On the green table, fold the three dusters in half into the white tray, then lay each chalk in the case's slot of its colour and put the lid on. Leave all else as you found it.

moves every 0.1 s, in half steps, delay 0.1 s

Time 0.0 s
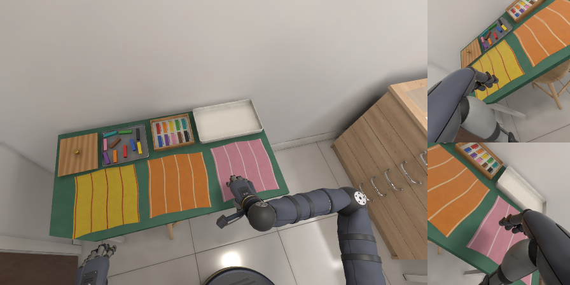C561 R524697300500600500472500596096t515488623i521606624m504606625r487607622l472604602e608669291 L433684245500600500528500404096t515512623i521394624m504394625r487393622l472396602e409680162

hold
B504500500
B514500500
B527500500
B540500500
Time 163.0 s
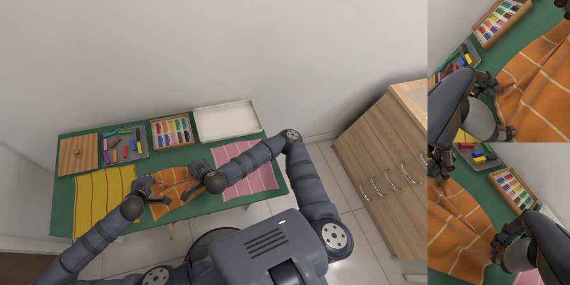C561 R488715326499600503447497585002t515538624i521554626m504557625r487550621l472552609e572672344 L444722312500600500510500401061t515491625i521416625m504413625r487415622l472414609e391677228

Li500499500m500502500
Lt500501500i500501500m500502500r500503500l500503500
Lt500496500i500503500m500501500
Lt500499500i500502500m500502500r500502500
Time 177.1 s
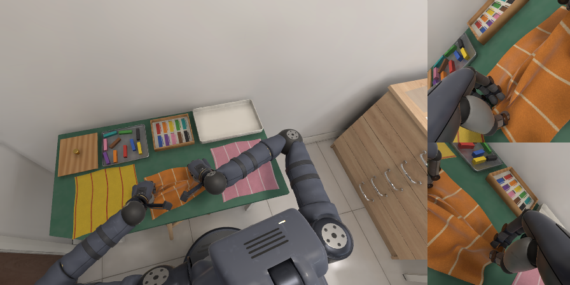C561 R488715326499600503447497585002t515538624i521554626m504557625r487550621l472552609e572672344 L444727309500600500511500401019t516468624i521435625m504433625r487438622l472435609e391676225

Lt500498499i500502499r500502500l500502500
Li500502500m500502500l500502500
Lt500499500
hold
Lt500499500r500501500
Li500501500m500501500l500501500
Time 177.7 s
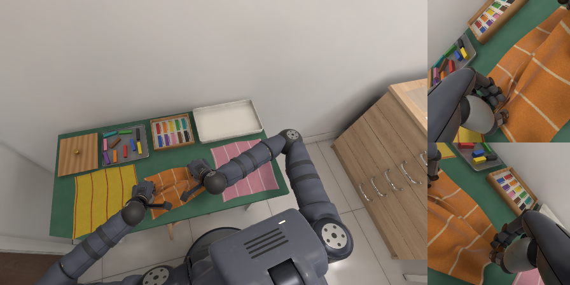C561 R488715326499600503447497585002t515538624i521554626m504557625r487550621l472552609e572672344 L444727309500600500511500401012t516465623i521438625m504437625r487441622l473439609e391676225

Lt500499500
Lr500501500
Lt500496499i500502499m500502499
Lt500491498i500505499m500503499r500501500l500501500
Lt500491497i500505498m500503499
L500498500t500493498i500504499m500503500r500501500
L500496500t500494498i500504499r500501500l500501500
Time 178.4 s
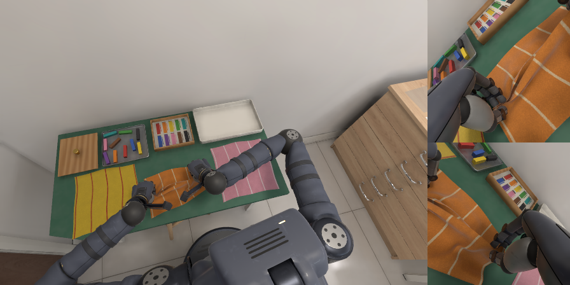C561 R488715326499600503447497585002t515538624i521554626m504557625r487550621l472552609e572672344 L444727309500600500511500401004t516459622i521441624m504439624r488442622l472440609e391676225

L500496500r500501500
R500498500 L500494500t500494498i499505498m500503499r500502500l500502500
R502494499 L500490500
R501492497 L501488502
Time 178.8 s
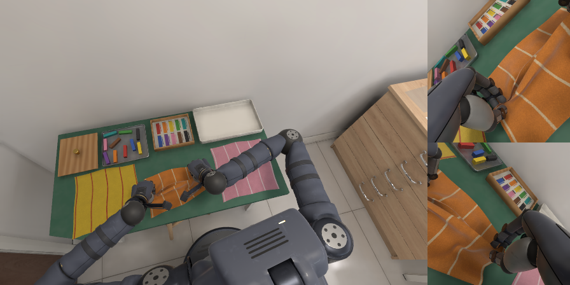C561 R488715326499600503447497585002t515538624i521554626m504557625r487550621l472552609e572672345 L444725309500600500511500401002t516458622i521441624m504441625r488444622l472442609e391676225

R501490496 L499486504i500505499
R501488496 L499484504
R501488496 L499484504
R501486496 L499484504t500494498i500505498
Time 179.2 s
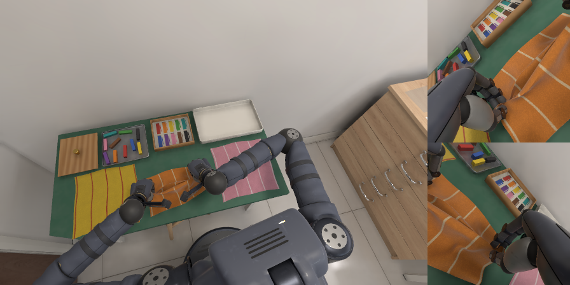C561 R488713325499600503447497585002t515538624i521554626m504557625r487550621l472552609e572671345 L443722310500600500511500401002t516458622i521442625m504441625r488445622l472443609e391675225

R501486497 L499484503t500493498
R501490497 L499486503
Lm500503499r500501500l500501500
Li500506498
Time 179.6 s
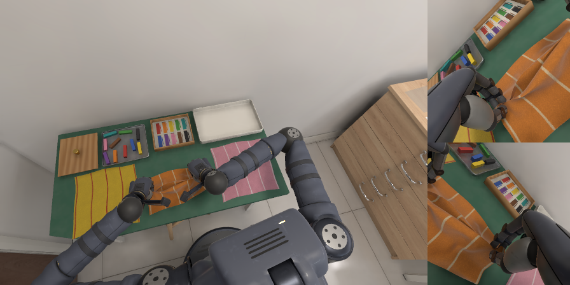C561 R488710325499600503447497585002t515538624i521554626m504557625r487550621l472552609e571670345 L443719311500600500511500401001t516458622i521442624m504441625r488445622l472443609e391675226

hold
hold
R501494502 L500492500
R503486501498500501500 L501484502
R503478503 L499478503500502500500
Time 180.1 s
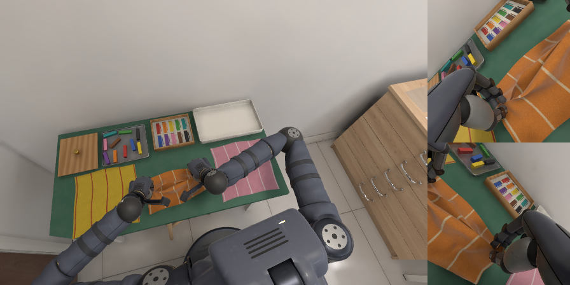C561 R488710325499600503447497585002t515538624i521554626m504557625r487550621l472552609e571669345 L443718311500600500511500401001t516458622i521442624m504442624r488445622l472444609e391675226

R503474503497502499500 L499472504
R504468505 L498464507
R504464505497500499500 L498460507
R507464508e504486501 L501460510500502500500
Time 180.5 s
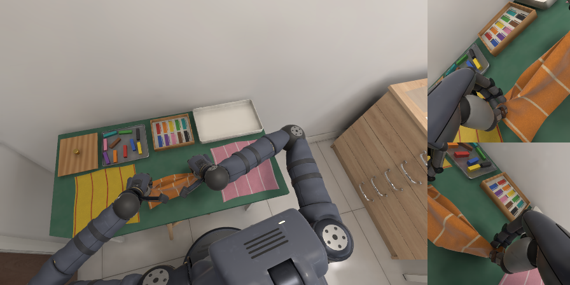C561 R489703326499600501448499585002t515538624i521554626m504557625r487550621l472552609e572666345 L443711312500600500510500400001t516458622i521442624m504442624r488445622l472444609e391674228

R511462513497502499500 L503460516e499500528
R513460519 L507460521500502500500
R517460524499502498500 L513460525
R522464528 L519462531500502500500
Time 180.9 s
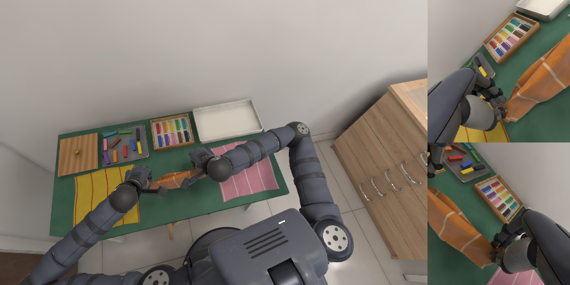C561 R491695329500600500448500586002t515538624i521554626m504557625r487550621l472552609e574662345 L444702316500600500508500400001t516458622i521442624m504442624r488445622l472444609e391674234

R527466535500502500500 L526464538
R533472539 L532472544501502502500
R539478544500502500500 L537480546
R544488548500502500500 L544488548500502500500
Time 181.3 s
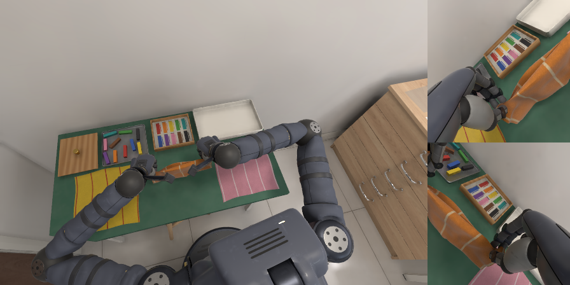C561 R498688337500600500449500586002t515538624i521554626m504557625r487550621l472552609e582658345 L450695324500600500507500400001t516458622i521442624m504442624r488445622l472444609e393678250

R547496551e564512495 L547494551500502500500
R550500552e561518492 L550500552500502500500
R552500552500502500500 L552500552500502500500
R551500550 L552500552
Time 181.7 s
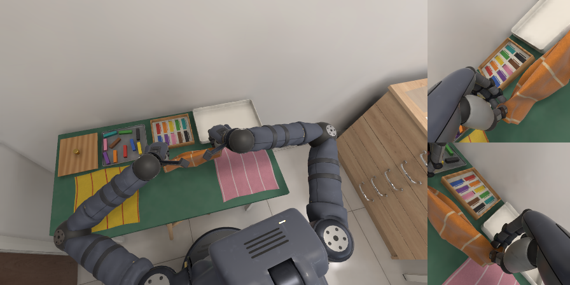C561 R508687348500600499450501587002t515538624i521554626m504557625r487550621l472552609e595660344 L461694336500600499506499400001t516458622i521442624m504442624r488445622l472444609e400680268

R552500552 L550500552502502499500
R552500552 L550500552
R551500550502502499500 L550500552501502502500
R552502552 L552502552501502502500
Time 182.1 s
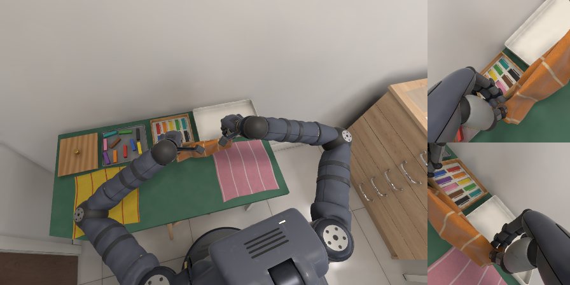C561 R520687360500600500451501587002t515538624i521555626m504557625r487550621l472552609e608662341 L472694348500600499504499400001t516458622i521442624m504442624r488445622l472444609e410681282

R552500552 L552502552502502499500
R550500552 L550500552502502499500
R550500552500502500500 L550500552
R551500550 L549500551502502499500
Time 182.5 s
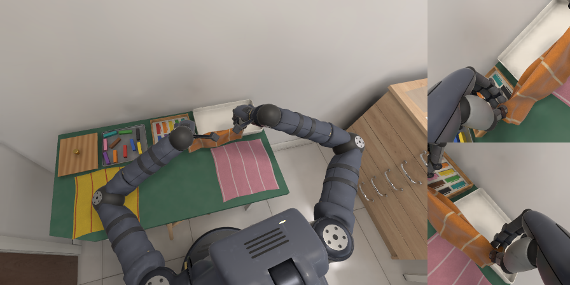C561 R531687371501600500452500588002t515538624i521554626m504557625r487550621l472552609e618663337 L484695359500600500503500400001t516458622i521442624m504442624r488445622l472444609e421680294

R549500549 L549500549
R545500546 L544500546500502500500
R542500541 L540500541500502500500
R535500534500502500500 L533500535502502499500
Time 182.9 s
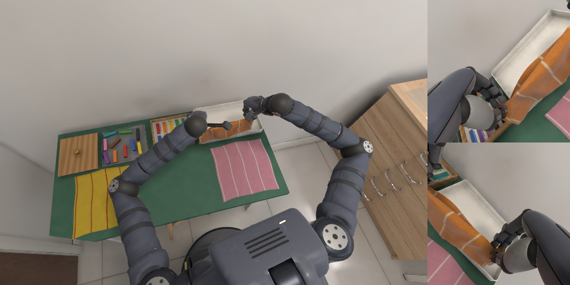C561 R542687382501600500452501588002t515538624i521555626m504557625r487550621l472552609e625664333 L494695370500600499501499400001t516458622i521442624m504442624r488445622l472444609e432679302

R530500532 L529500530e529488517
R524500526 L524500526
R520500521 L520500521
R516500516 L516500516500502500500
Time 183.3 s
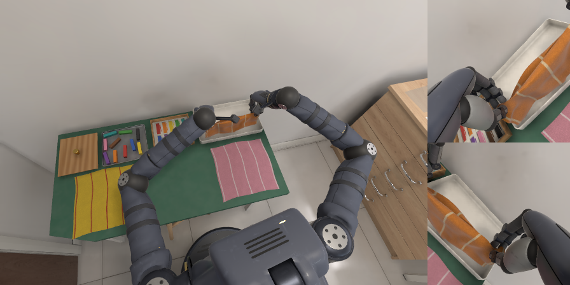C561 R548687388500600500453501588002t515538624i521554626m504557625r487550621l472552609e627664331 L500695377500600500500500400001t516458622i521442624m504442624r488445622l472444609e439676306

R512500511 L510500511
hold
hold
hold
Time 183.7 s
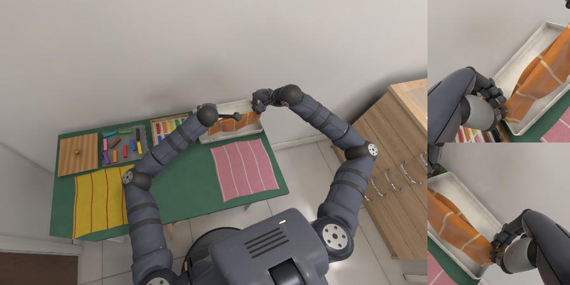C561 R550688390500600500453501588002t515538624i521555626m504557625r487550621l472552609e628664331 L502695379500600500499500400001t516458622i521442624m504442624r488445622l472444609e442676308

hold
hold
hold
hold
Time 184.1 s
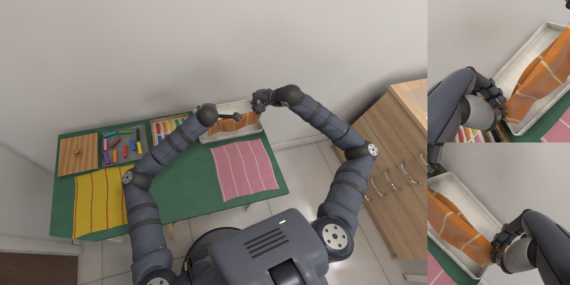C561 R550688390501600500453501588002t515538624i521555626m504557625r487550621l472552609e628664331 L502695379500600500500500400001t516458622i521442624m504442624r488445622l472444609e442676308

L500498500
hold
hold
hold
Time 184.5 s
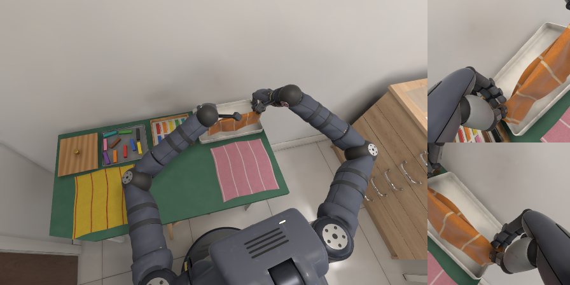C561 R550688390501600500453501588002t515538624i521555626m504557625r487550621l472552609e628664331 L502695379500600500500500400001t516458622i521442624m504442624r488445622l472444609e442676308

hold
hold
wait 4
R501498502 L498500501
R503498503 L496500501
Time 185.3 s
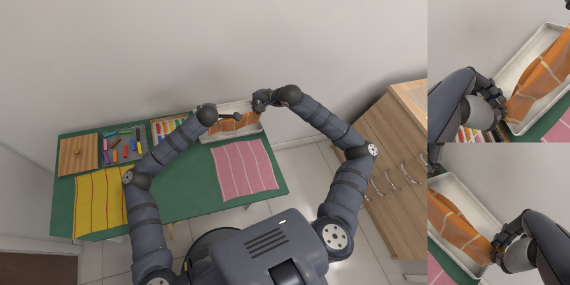C561 R550687390501600500453501588002t515538624i521555626m504557625r487550621l472552609e628664331 L502695379500600500500500400001t516458622i521442624m504442624r488445622l472444609e442676308

R503500503
R503500503 L496500499
R501500504 L494500502
R501500504 L494500502
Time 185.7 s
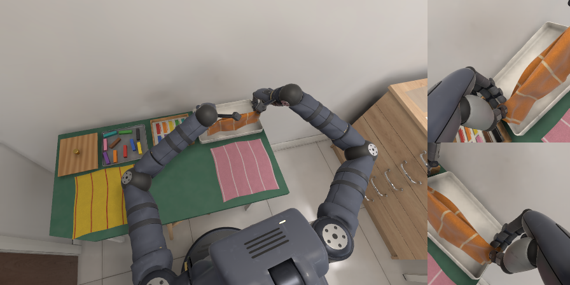C561 R551687391501600500453501588002t515538624i521555626m504557625r487550621l472552609e628664331 L501695379500600500500500400001t516458622i521442624m504442624r488446622l472444609e442676308

hold
hold
hold
hold
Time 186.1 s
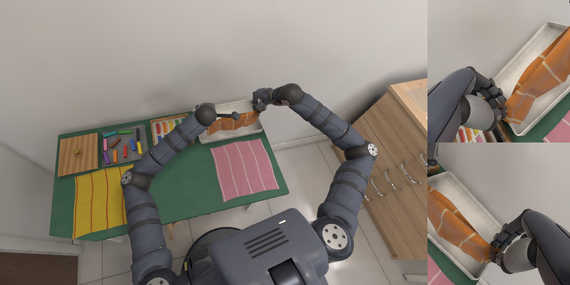C561 R551688392501600500453501588002t516538624i521555626m504557625r487550621l472552609e628664331 L501695379500600500500500400001t516458622i521442624m504442624r488445622l472444609e442676307

hold
hold
hold
hold
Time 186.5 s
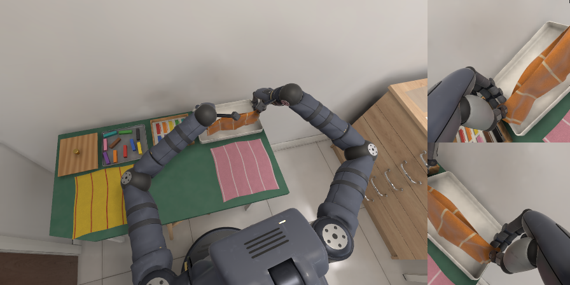C561 R551688392501600500453501588002t516538624i521555626m504557625r487550621l472552609e628664331 L501695379500600500500500400001t516458622i521442624m504442624r488445622l472444609e442676307

hold
hold
hold
hold
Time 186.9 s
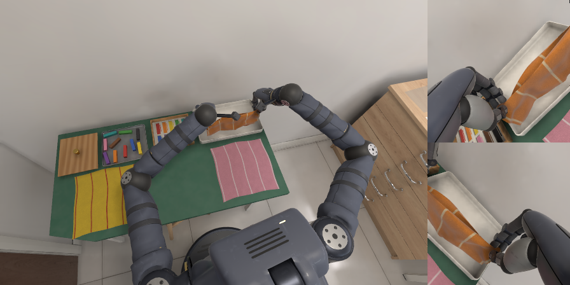C561 R551688392501600500453501588002t516538624i521555626m504557625r487550621l472552609e628664331 L501695379500600500500500400001t516458622i521442624m504442624r488445622l472444609e442676307

hold
R496498495 L496500495
R492498490 L492500488
R488498483 L487500481500498500500
R483498476 L483498476
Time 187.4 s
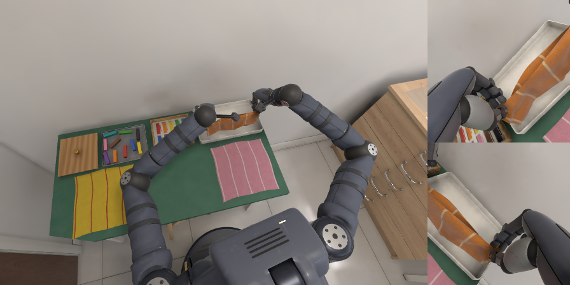C561 R550687391500600500453500588002t516538624i521555626m504557625r487550621l472552609e628664331 L500695378500600500499500400001t516458622i521442624m504442624r488445622l472444609e441676307

R479500469500498500500 L481498471500498500500
R476500466 L479500465
R472498461 L475500460500498500500
R467498454 L470498455
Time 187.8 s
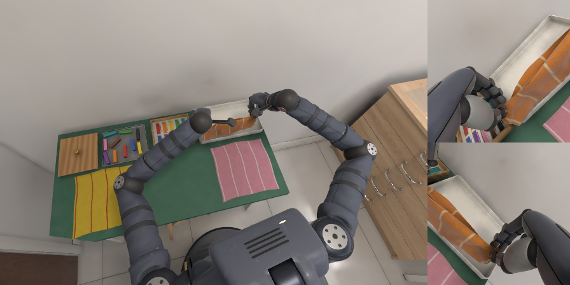C561 R546687384500600500452500588002t516538624i521555626m504557625r487550621l472552609e627664331 L496695372500600500501500400001t516458622i521442624m504442624r488446622l472444609e435678304

R461500450500498500500 L465498453500496500500
R454500448 L459500449
R451500449 L454502448498498501500e451506464
R449502450 L451504449e450502460
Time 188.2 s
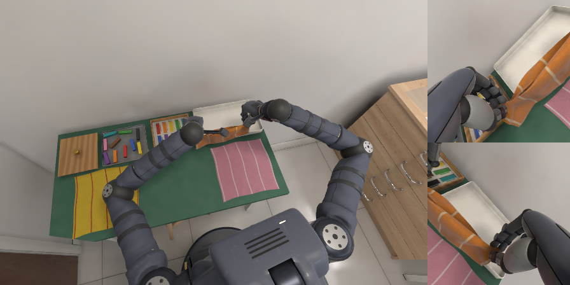C561 R537687374500600500452500587002t516538624i521554626m504557625r487550621l472552609e624664333 L489695361500600501503501400001t516458622i521442624m504442624r488445622l472444609e426680298

R448504453498498501500 L449506450497498499500
R448506453 L448506453
R446506453 L448506453500498500500
R446506455 L446506453
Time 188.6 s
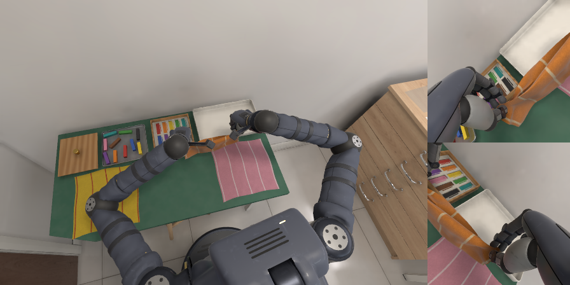C561 R526688363500600499451501587002t516538624i521554626m504557625r487550621l472552609e615664338 L477696350500600500505500400001t516458622i521442624m504442624r488446622l472444609e415682288

R446506455 L446504453
R446506453 L446506453498498501500
R446506453500498500500 L448506453
R446506455 L446506455500498500500
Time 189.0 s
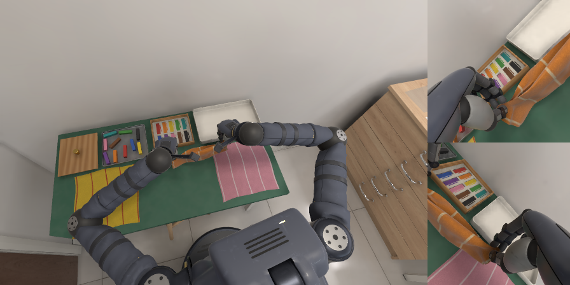C561 R514690353500600499451501587002t516538624i521554626m504557625r487550621l472552609e603663342 L465697340500600500506500400001t516458622i521442624m504442624r488445622l472444609e405683275

R447506457 L448506454
R449506456 L449506456
R454506459 L452504460498498501500
R458504464 L457504462
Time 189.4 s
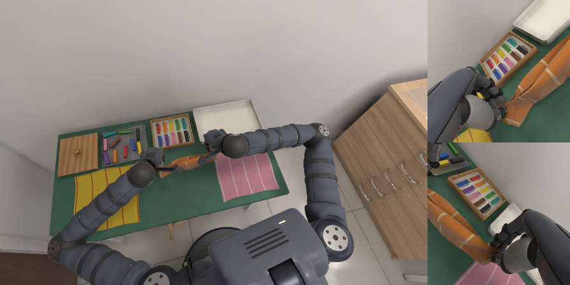C561 R502691343500600499450501587002t516538624i521554626m504557625r487550621l472552609e590662345 L453698330500600501507501400001t516458622i521442624m504442624r488446622l472444609e397682258

R464504470 L465504468
R467504473 L469504473
R473502478 L473504478500498500500
R479502482 L479502482
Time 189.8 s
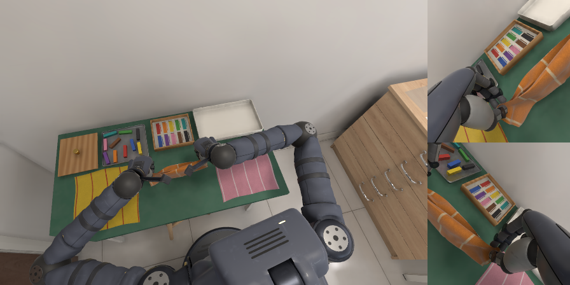C561 R493692336500600499450501587002t516538624i521554626m504557625r487550621l472552609e579661346 L445699322500600500508500400001t516458622i521442624m504442624r488446622l472444609e393679245

R485502486 L485500486
R490500491 L490500491
R496500495 L494500496
hold
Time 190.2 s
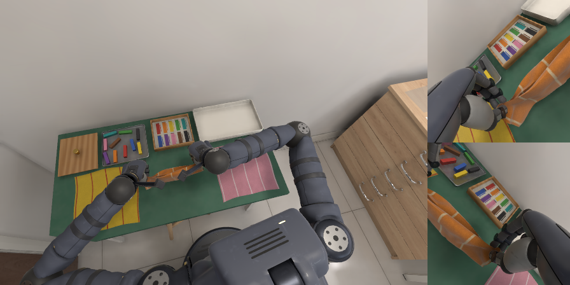C561 R489692333500600499450501587002t516538624i521554626m504557625r487550621l472552609e574661345 L441700319500600500509500400001t516458622i521442624m504442624r488445622l472444609e391676238

R500500500 L500500500
hold
hold
hold
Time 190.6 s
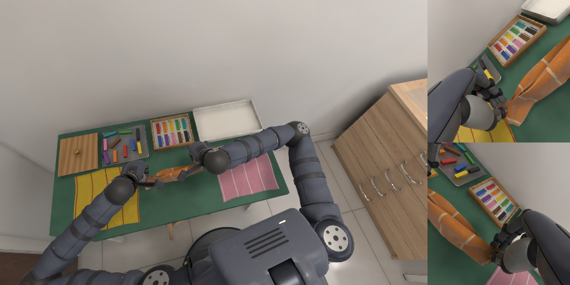C561 R489692333500600499450501587002t516538624i521554626m504557625r487550621l472552609e574661345 L441700319500600500509500400001t516458622i521442624m504442624r488445622l472444609e391676237

hold
hold
hold
hold
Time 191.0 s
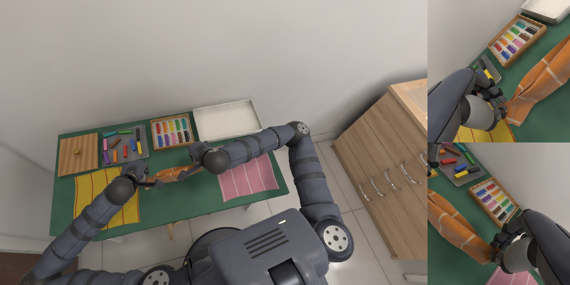C561 R489692333500600499450501587002t516538624i521554626m504557625r487550621l472552609e574661345 L441700319500600500509500400001t516458622i521442624m504442624r488446622l472444609e391676237

R500500500502500499500
hold
hold
hold
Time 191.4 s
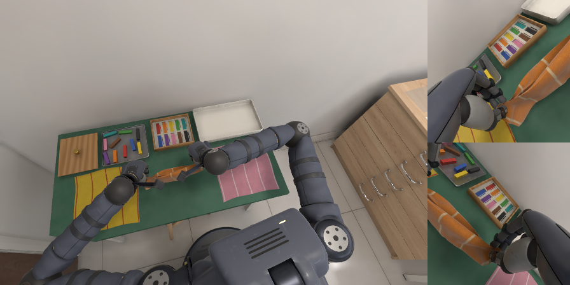C561 R489692333500600500450500587002t516538624i521554626m504557625r487550621l472552609e573661345 L441700319500600500509500400001t516458622i521442624m504442624r488445622l472444609e391676237

R500506500 L500508500
R500516500 L500516500
R500526500 L500524500
R502532499 L500530500
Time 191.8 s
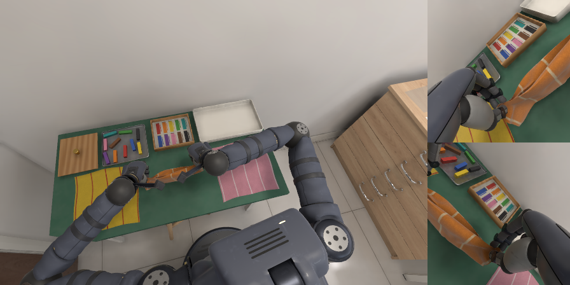C561 R489695333500600500450500587002t516538624i521554626m504557625r487550621l472552609e574662345 L441702319500600500509500400001t516458622i521442624m504442624r488445622l472444609e391676237

R503540501 L502540499
R501548502 L502546499
R500552500 L500546500
R502552499 L500546500e497500486
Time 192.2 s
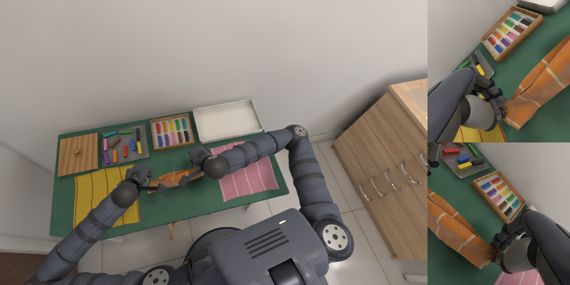C561 R489705333500600500450500587002t516538624i521554626m504557625r487550621l472552609e575666345 L441711319500600500509500400001t516458622i521442624m504442624r488446622l472444609e392678234

R503550501 L500540500e499500490
R504548501 L500532500
R504540501 L500528500
R503534501 L500524500
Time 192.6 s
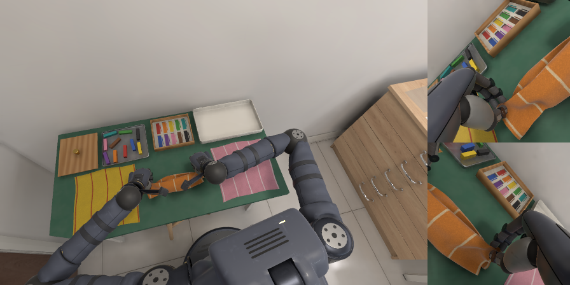C561 R490716333501600500450500587002t516538624i521554626m504557625r487550621l472552609e576672345 L441720319500600500509500400001t516458622i521442624m504442624r488446622l472444609e392679232

R502524499 L499518498
R502516499e506518498 L501512497
R502508499
hold
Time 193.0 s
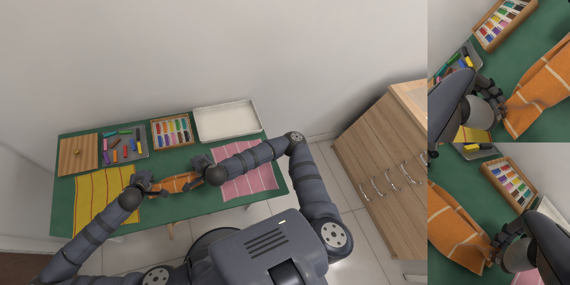C561 R490720333500600500450500587002t516538624i521554626m504557625r487550621l472552609e577676344 L441723319500600500509500400001t516458622i521442624m504442624r488446622l472444609e392680232

R500500500 L500500500
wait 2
L500504500491500499500t500496499i500504499m500501500r500499500l500499500
L500508500482500498500t499505501i500499500m500498500r500494500l500494500
L500510500476500498500t499510502i500496501m500496501r500492500
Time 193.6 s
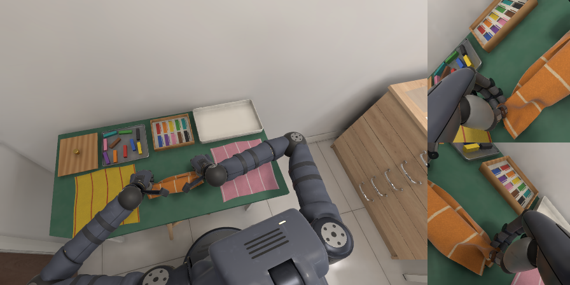C561 R490720333500600500450500587002t516538624i521554626m504557625r487550621l472552609e577677344 L441724319501600495509495400001t516458622i521442625m504442624r488445622l472443609e392680233

L501510497472500497500t499511502i500495501m500494501r500493500l500493500
L501506497476500498500t499510501i500493501m500494501r500494500l500493500
L502502495485500499500t500505500i500496500l500495500
L502502493496500501500t500506500i500493500m500493500r500494500l500494500
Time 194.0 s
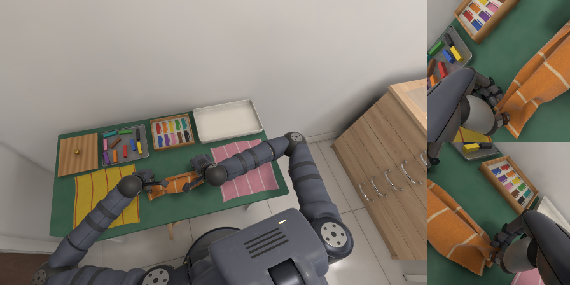C561 R490720333500600500450500587002t516538624i521554626m504557625r487550621l472552609e577677344 L441725318502597478509478403019t515470624i521437625m504436625r488436621l472434609e393683240

L501506491507500502500t500503500i500495500r500497500l500497500
L500508489517500500500t500505500i500492500m500492500r500495500l500495500
L500510487526500502500t500504500i500492501m500492501
L502510487528500503500t500505500i500490501m500490501r500495500l500495500
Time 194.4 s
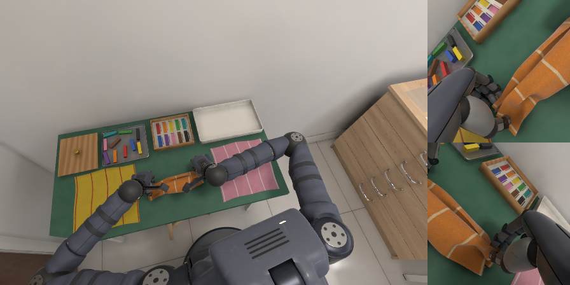C561 R490720333500600500450500587002t516538624i521554626m504557625r487550621l472552609e577677344 L441726316502599486509486401029t515475624i521432625m504431624r487430622l472428609e393682237

L500510489524500502500t500505500i500489501m500490501r500496500l500496500
L500510494513500502500t500505500i500488500m500489501r500495500l500495500
Lt500505500i500489500m500490501r500496500l501496500
L499506503500498500500t500507500i500489500m500490501r500495500l501495500
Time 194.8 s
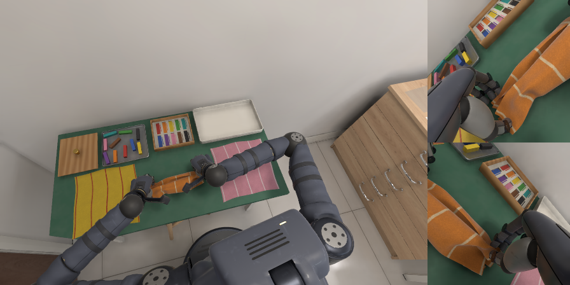C561 R490720333500600500450500587002t516538624i521554626m504557625r487550621l472552609e577677344 L442726315499600501509501400043t515480624i521422625m504422624r487425622l472423610e392678228

Lt500509501i500491500m500491501r500495500l500495500
L500506500t500511501i500493500m500491501r500495500l500495500
Lt501513500i499494499m500491500r500494500l500495500
L500506500499498498500t501514500i500501500m500492500r500495500l500496500
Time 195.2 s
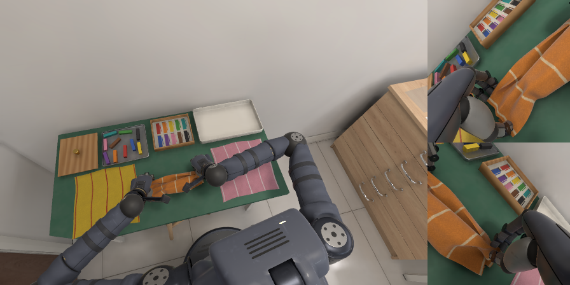C561 R490720333500600500450500587002t516538624i521554626m504557625r487550621l472552609e577677344 L442726315500600501510501400057t515484624i521411625m504414625r487419622l472416610e392679228

Lt501516499i500502500m500492500r500495500l500495499
Lt501515499r500496500l501498500
L499506498500498500500t501515498i500498500m500491500r500495500l501497499
Li500497501r500496500l500497499
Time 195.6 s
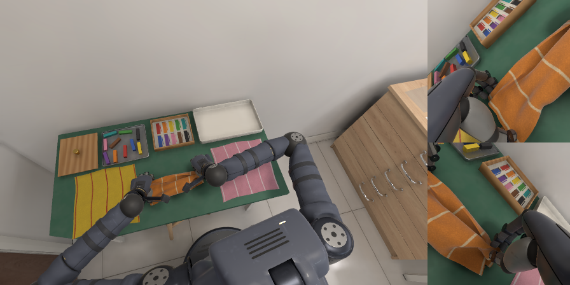C561 R490720333500600500450500587002t516538624i521554626m504557625r487550621l472552609e577677344 L442727315500600501511500401074t515500624i521411625m504410625r487412622l473411609e392679228

Lt500509499i500494501m500489500r500494500l499494498
L501504502t499500501i500495500m500489500l499493498
L501506502498498501500t499497502i500492500m500488500r500494500l499493497
Lt500495501i500493499m500490500l500496498
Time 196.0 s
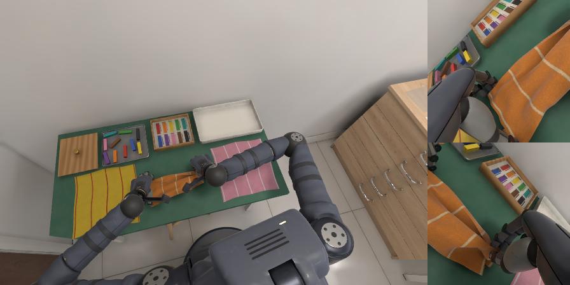C561 R490720333500600500450500587002t516538624i521554626m504557625r487550621l472552609e577677344 L442727315500600501512501401089t515508623i521406626m504403625r487406622l472406607e392679228

L499504503t500499501i500492499m500488500r500494500l500495498
Li500494499r500496500l500497499
L499506504499498498500t500503500i501493498m500489499r500495500l500496498
Lt500503499i500499500
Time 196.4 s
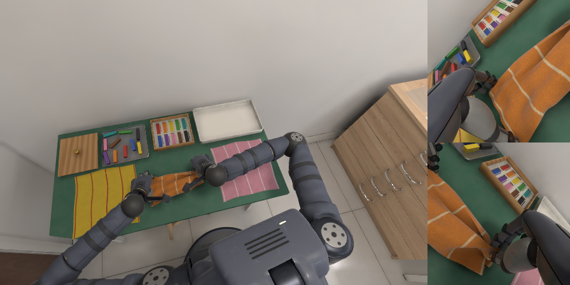C561 R490720333500600500450500587002t516538624i521554626m504557625r487550621l472552609e577677344 L442727315500600501512501401096t515507624i521396625m504395625r487400622l472400605e392680229

Lt500506498i500499500m500491499r500495500l500496498
Lt501506498
L502502499500498500500t501506498r500497500
Lm499500501
